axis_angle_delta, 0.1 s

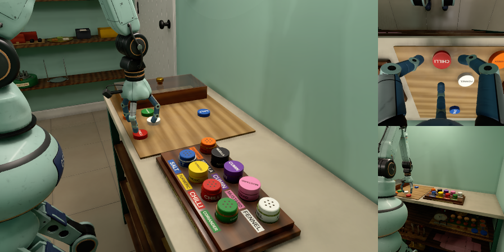R 322 55 64, 1 0 -100, 50 87 0, 78, tips 0 -47 147, 41 23 147, -40 23 146. Base. Camera 136 -768 494, 36 81 -47, 91 -40 0

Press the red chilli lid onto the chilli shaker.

position: -0.1 0.1 -0.5; rotation: 0.99 -0.12 -0.04 0.4; gripper: 7.8; thumb: 0.0 0.0 0.0; index: 0.0 0.0 0.0; middle: 0.0 0.0 0.0
